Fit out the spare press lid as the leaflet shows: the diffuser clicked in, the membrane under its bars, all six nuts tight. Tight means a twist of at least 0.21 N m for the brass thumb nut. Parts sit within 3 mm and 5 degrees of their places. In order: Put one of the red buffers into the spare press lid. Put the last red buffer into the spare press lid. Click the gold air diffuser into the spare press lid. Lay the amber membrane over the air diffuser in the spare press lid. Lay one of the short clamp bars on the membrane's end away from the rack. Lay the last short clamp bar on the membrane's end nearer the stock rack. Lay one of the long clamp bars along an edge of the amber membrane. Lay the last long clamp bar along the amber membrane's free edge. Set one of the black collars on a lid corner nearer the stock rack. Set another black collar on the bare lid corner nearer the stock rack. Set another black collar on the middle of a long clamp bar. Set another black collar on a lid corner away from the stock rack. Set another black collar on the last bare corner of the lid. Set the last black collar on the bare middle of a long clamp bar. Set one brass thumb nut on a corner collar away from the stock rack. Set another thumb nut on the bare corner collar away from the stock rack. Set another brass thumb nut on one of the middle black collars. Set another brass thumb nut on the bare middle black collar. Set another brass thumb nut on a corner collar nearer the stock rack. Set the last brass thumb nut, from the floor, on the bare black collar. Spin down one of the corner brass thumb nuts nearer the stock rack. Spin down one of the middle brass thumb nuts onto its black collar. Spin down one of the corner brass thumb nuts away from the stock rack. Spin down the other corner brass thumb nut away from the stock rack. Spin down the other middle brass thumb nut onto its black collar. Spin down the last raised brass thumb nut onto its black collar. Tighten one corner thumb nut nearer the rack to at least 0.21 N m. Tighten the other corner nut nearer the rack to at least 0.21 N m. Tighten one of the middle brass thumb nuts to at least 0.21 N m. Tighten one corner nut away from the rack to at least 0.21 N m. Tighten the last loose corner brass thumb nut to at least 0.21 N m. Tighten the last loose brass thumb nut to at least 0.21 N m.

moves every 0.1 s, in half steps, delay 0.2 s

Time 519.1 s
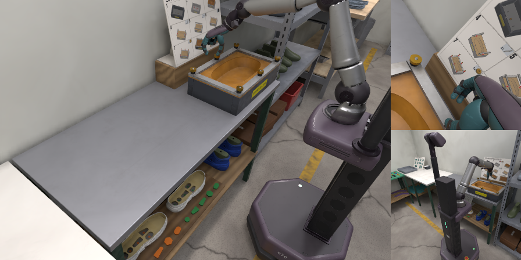C540 R528634554500600500401500513037t515521625i524573625m506573625r490541566l478540559e621554501

R526510533500470500500
R517506520500482500500
hold
R504500499500498500500
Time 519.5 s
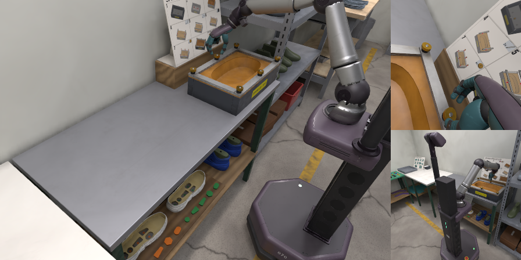C540 R534636562500600500401500489037t515521625i524573625m506573625r490541566l478540559e623559511

R502498499
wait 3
R502498499
R500498497
hold
hold
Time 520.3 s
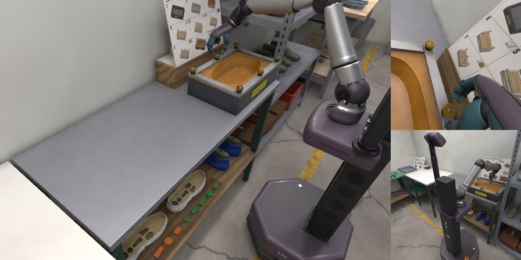C540 R534636563500600500401500485037t515521625i524573625m506573625r490541566l478540559e623559513

hold
R503502500
R503506500
R503514500
R502520499
